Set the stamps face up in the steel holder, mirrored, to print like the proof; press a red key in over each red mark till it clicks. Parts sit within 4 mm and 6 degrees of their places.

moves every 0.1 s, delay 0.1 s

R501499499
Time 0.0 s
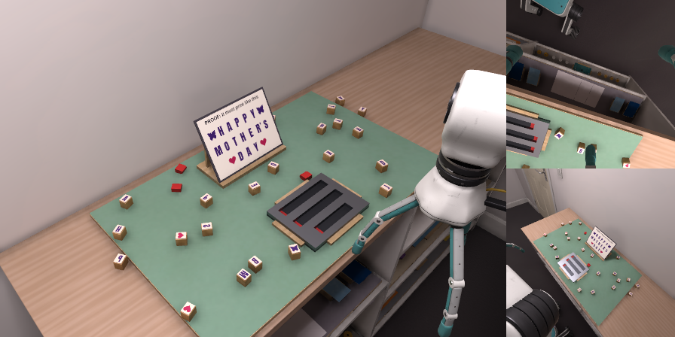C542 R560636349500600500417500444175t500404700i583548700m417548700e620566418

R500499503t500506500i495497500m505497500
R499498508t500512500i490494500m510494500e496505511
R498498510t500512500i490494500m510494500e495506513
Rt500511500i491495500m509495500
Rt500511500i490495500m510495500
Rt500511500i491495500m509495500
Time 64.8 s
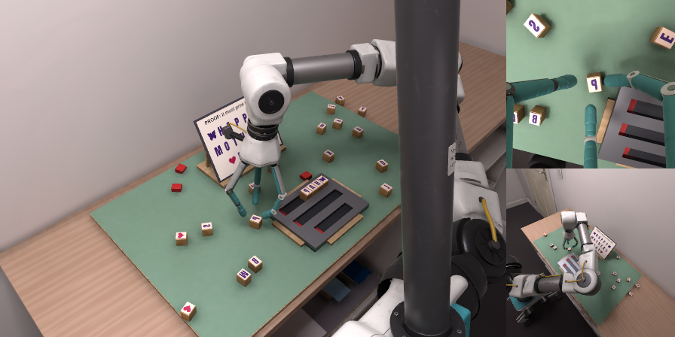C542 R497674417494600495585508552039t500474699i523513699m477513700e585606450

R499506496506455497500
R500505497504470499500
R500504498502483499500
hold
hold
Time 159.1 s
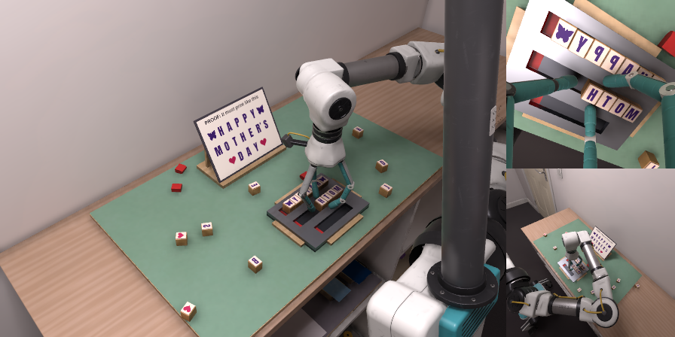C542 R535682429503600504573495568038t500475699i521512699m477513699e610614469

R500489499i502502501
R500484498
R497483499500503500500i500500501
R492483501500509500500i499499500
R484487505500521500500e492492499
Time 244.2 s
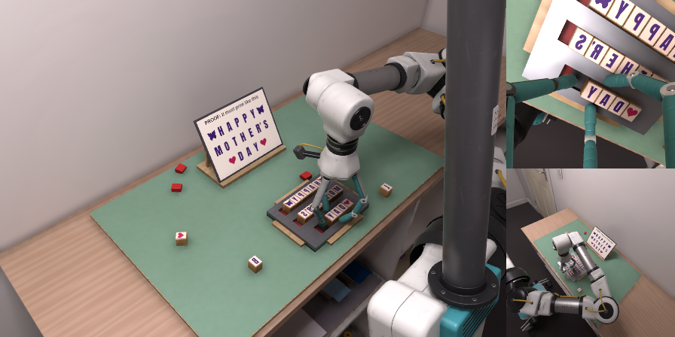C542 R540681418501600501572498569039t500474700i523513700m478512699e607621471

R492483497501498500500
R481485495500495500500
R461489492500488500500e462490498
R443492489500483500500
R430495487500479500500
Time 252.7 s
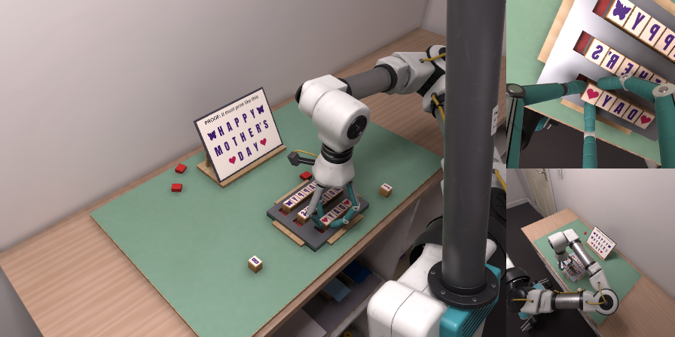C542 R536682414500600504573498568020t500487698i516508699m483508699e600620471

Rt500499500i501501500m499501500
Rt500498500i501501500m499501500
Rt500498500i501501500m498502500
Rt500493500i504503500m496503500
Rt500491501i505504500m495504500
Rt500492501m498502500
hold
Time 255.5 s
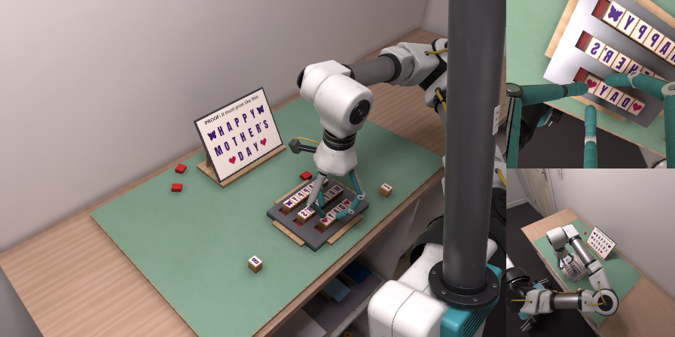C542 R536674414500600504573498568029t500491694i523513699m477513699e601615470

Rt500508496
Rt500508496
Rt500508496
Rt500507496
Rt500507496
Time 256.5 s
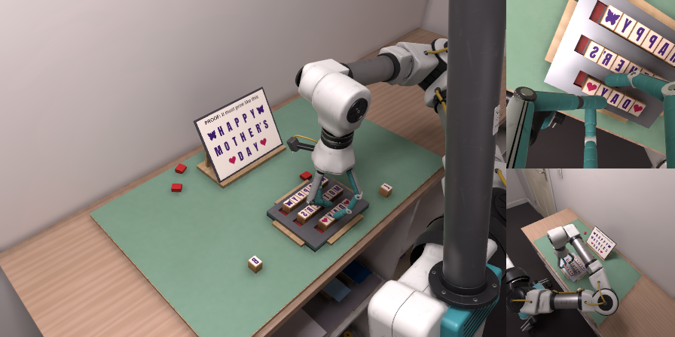C542 R534673415499600503577499564034t500516681i523513699m477513699e600615470

R439498523494549513500t500507495e495500500
R433499524495554515500t500507495
R431499524498556516500t500506495
R430499523500557517500t500506495
R428499521503557517500t500506495
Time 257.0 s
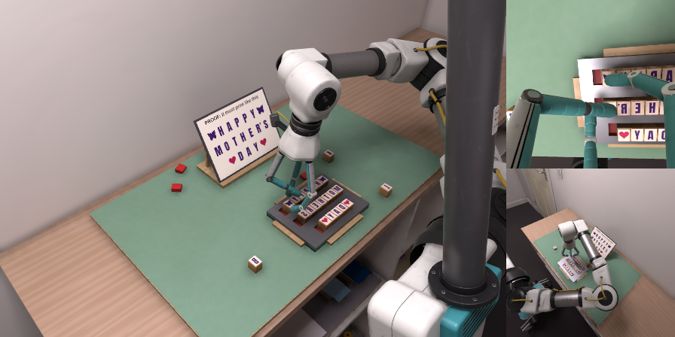C542 R511673423485599501598515508042t500528673i523513699m477513699e596615470

R428500520505557517500t500505496e453478486
R426500519507557516500t500505497
R425500519509558515500t500504497
R423500518512558514500t500504497
R422501518514558512500t500504497
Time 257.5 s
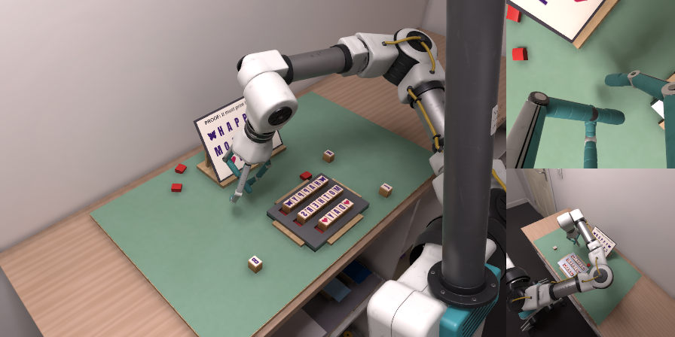C542 R482673434474593524572536441048t500536666i523513699m477513699e576606464

R422505518516556510500t500504498
R424509518516554507500t500504498
R437512515514545505500t500504498
R453513510511534503500t500504497
R474509506507520502500t500504497
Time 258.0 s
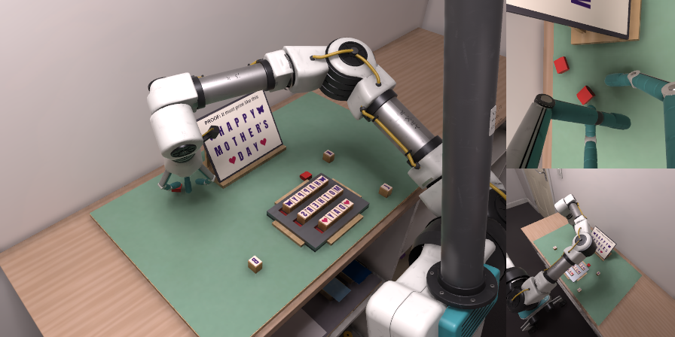C542 R454675444494584554512555417052t500543662i523513699m477513699e539604442

R488505502t500504497
Rt500504497
R500499499501501501500t500504497
Rt500504497
Rt500504497
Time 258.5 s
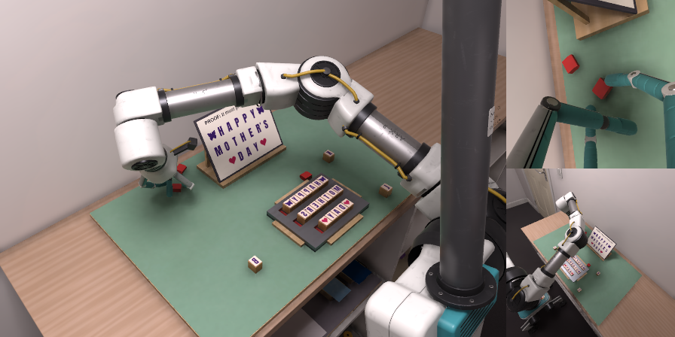C542 R448677446503580560497560420056t500549657i523513699m477513699e529607433

R500499499
R500500499
R500504500
R501509500
R501513501
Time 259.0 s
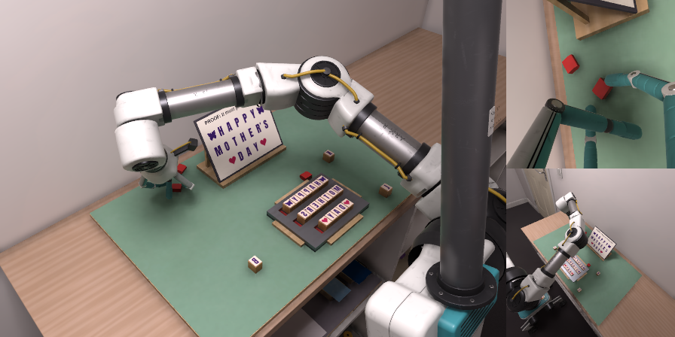C542 R448678446502580560497560420059t500553654i523513699m477513699e529607434

R501514501
R501512501
R501509501
R500505500
hold
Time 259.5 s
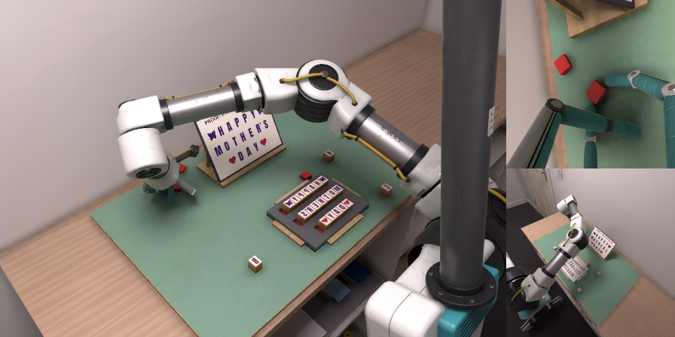C542 R448683447502580560497560420059t500553654i523513699m477513699e529610435

hold
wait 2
Ri497498501m503498501
hold
Ri497498501m503498501
Ri496498501m504498501
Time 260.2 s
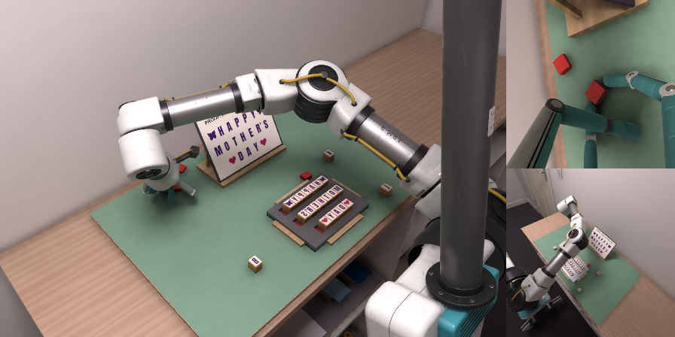C542 R448683447502580560497560420056t500553654i521512700m479512700e529610435

Ri496498501m505498501
Ri495497500m505497500
Ri494497499m506496499
Ri493497499m507496498
Ri493498499m508497498
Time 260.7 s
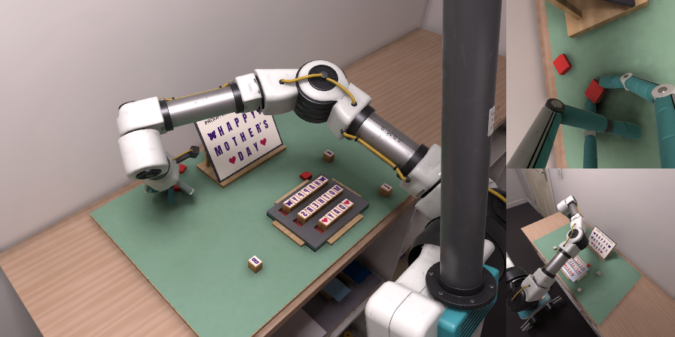C542 R448683447502580560497560420049t500553654i517509701m483509701e529610435

Rm507499499
hold
Rm506500499
hold
hold
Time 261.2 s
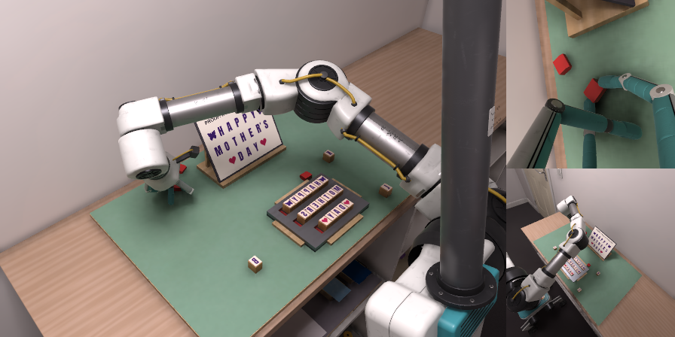C542 R448683447502580560497560420047t500553654i517508702m484508702e529610435

R501496499
R501492499
R500486499
R501480498500499500500
R507474497496493500500
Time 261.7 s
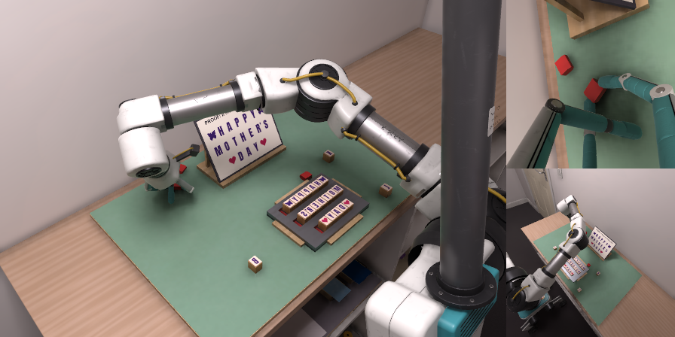C542 R448682447502580560497560420047t500553654i517508702m484508702e529610435

R516471496491485500500
R530472494482471499500
R542477492474459497500e576499563
R551484491468449493500
R553489490465444488500
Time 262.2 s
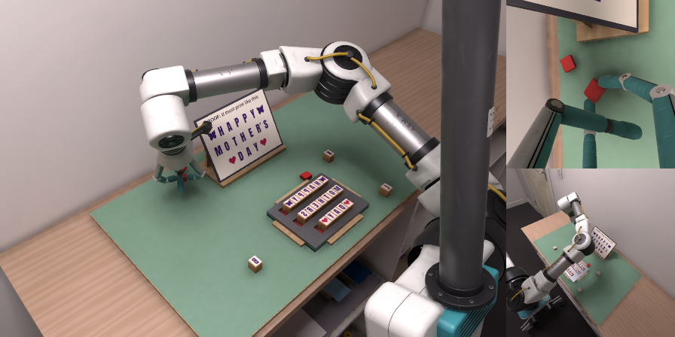C542 R454673445490588546518547414047t500553654i517508702m484508702e544605446

R552494489466441483500
R548497487468440478500
R545498484472439473500
R543499480476439469500e476504490
R542500477482439465500e463478473
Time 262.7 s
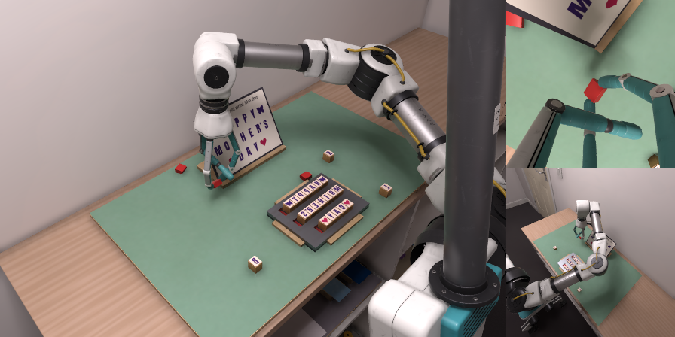C542 R475671438497600496582500443047t500553654i517508702m484508702e561615461

R541500475488439463500e456460459
R542500472495439461500e453449445
R543502469500440461500e454444434
R546508468507442462500e457449430
R547513469511445465500e462456429
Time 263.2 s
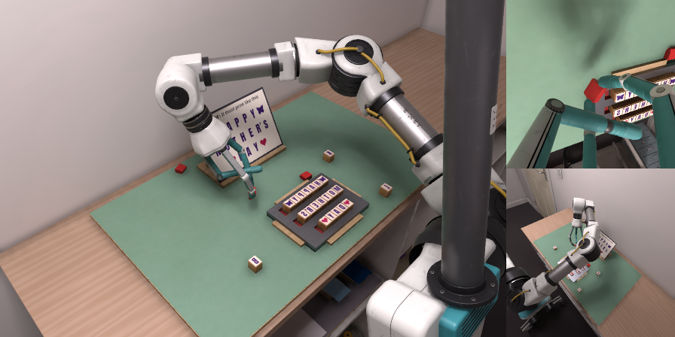C542 R494672428550587501585451521047t500553654i517508702m484508702e546602446

R541517475512454471500e469472441
R532517482511465479500
R520512489507479488500
hold
hold
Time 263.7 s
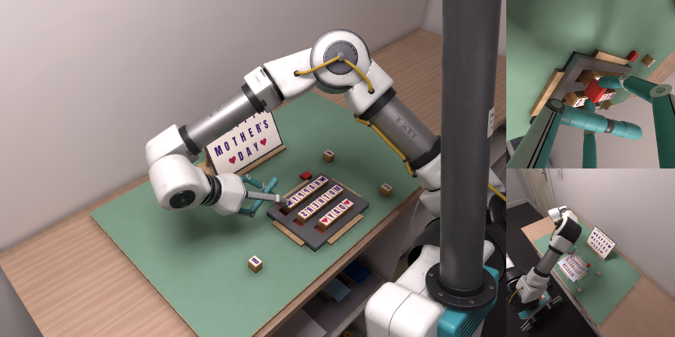C542 R510676422564561546539422549047t500553654i517508702m484508702e534590425

hold
R500500499
hold
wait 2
R500504499500500499500
R500509499
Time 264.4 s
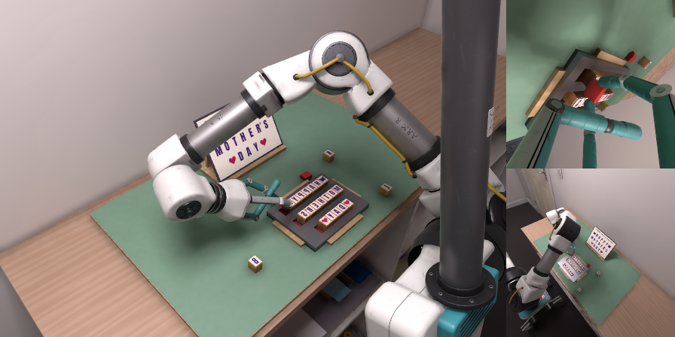C542 R511676422563560549536421550047t500553654i517508702m484508702e534589424

R501512499
R501512499
R501508499
R500506499
R499503500
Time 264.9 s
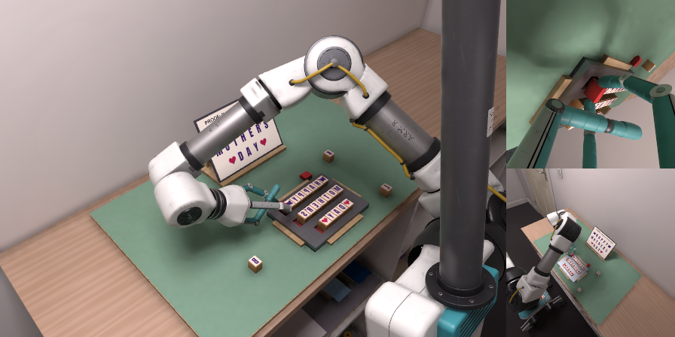C542 R511681422564559549535421550047t500553654i517508702m484508702e532592424

R498501500502500502500
R500501499505500505500
R501501498509500509500
R503503496509499509500
R503503496508499508500
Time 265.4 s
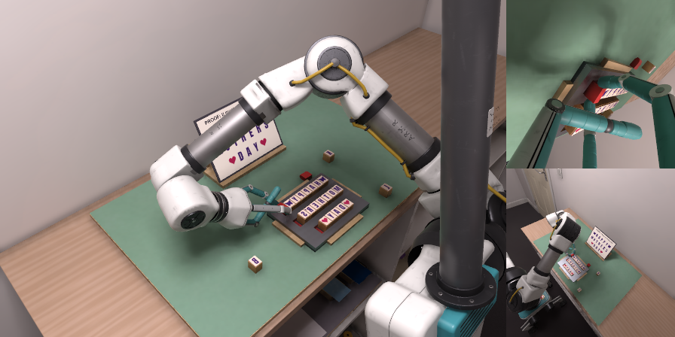C542 R511682422561560552540420546047t500553654i516508701m483508702e532592424

R502503497
hold
hold
hold
hold
Ri505503500m495503500
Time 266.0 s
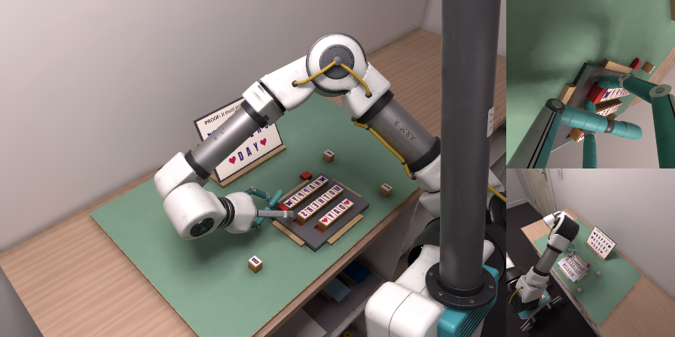C542 R511683422557560556544420542047t500553654i516508702m483508702e532590422

Ri504502499m496502499
Ri504502499m496502499
Ri504503499m496503499
hold
Rm499502499
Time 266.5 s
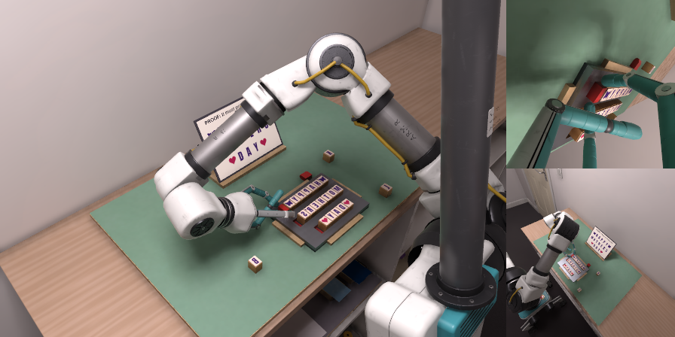C542 R511683422557560556544420542055t500553654i521511701m478511701e532590422

hold
Ri500501499
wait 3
R501495498
R501491498
R500485498
R500481500500502500500
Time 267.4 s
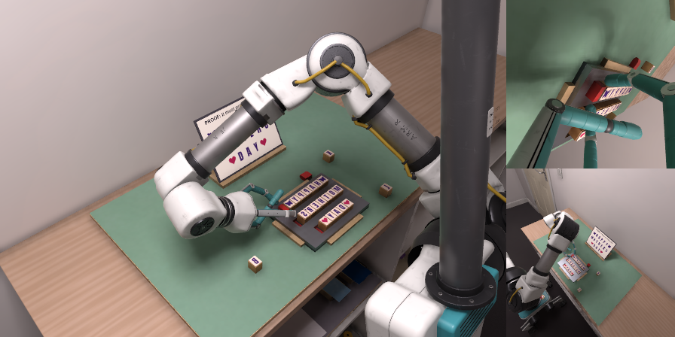C542 R511682422557560556544420542058t500553654i523513699m477513700e533589422

R501479506499507501500e510492505
R504478515498516503500
R508481530496530507500
R512484545494544511500
R517489556494554514500e551511561
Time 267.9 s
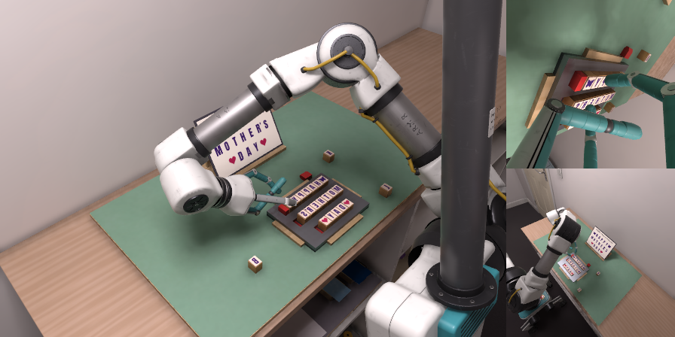C542 R512675425562563546551422537058t500553654i523513699m477513700e538586426

R521492562495560516500e560514563
R524494563498563517500
R527497562501563517500e578522560
R528504560504563516500e583530557
R528511555506560515500e583538552
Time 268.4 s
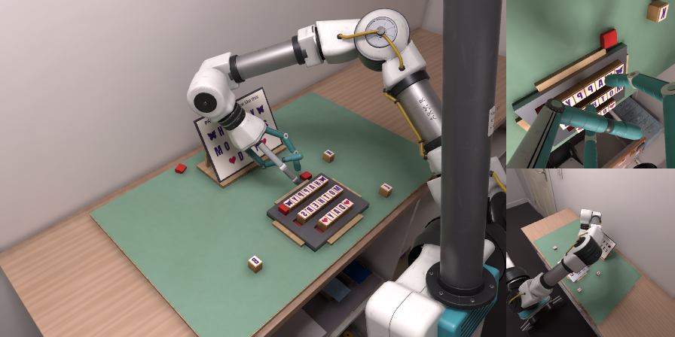C542 R520673444561578491578438488058t500553654i523513699m477513700e562590449

R523517545506550511500e573539541
R517518532506537508500
R510514518504522504500
R505508507503511502500
hold
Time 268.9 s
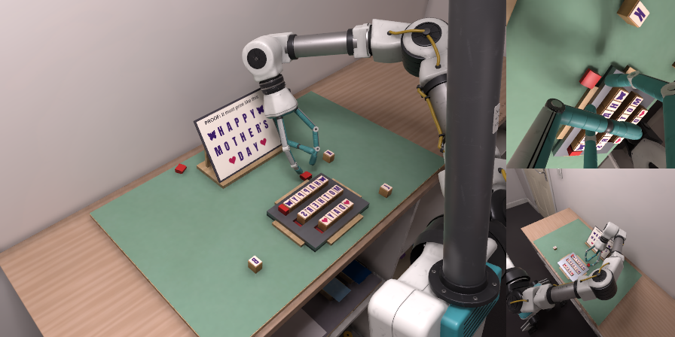C542 R527680460534588466562452438058t500553654i523513699m477513700e589602464

hold
hold
R499498499500500500500
hold
hold
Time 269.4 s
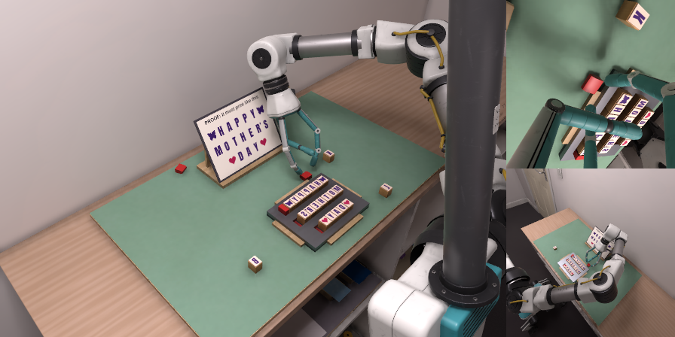C542 R527680461532588465560453435058t500553654i523513699m477513700e590602465

R501503498500502500500
R503508498500504500500e506512506
R504512498e507516508
R503514498500503500500e505519509
R502512498
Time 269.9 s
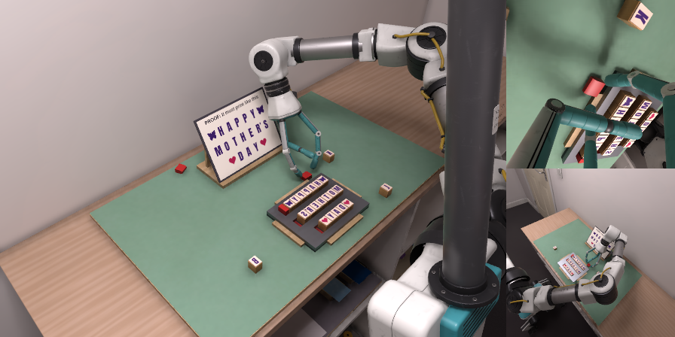C542 R527683460531588464558453433058t500553654i523513699m477513700e591605466

R501509497
hold
hold
hold
hold
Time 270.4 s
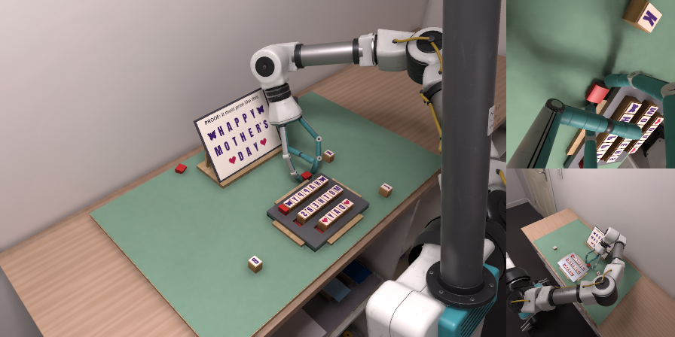C542 R528686460531588464557453433058t500553654i523513699m477513700e593608467

hold
Ri496498501m504498501
Ri497498501
Ri497498501
Ri496497501m505497500
Ri495497500m505497500
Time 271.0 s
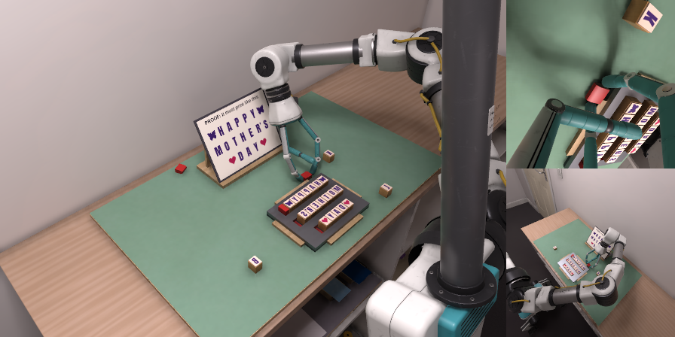C542 R528686460531588464557453433053t500553654i520511700m481511701e593608467

Ri495497500m505497500
Ri493497499m506497499
Rm507497499
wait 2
R501497499
R501493499
R500486499
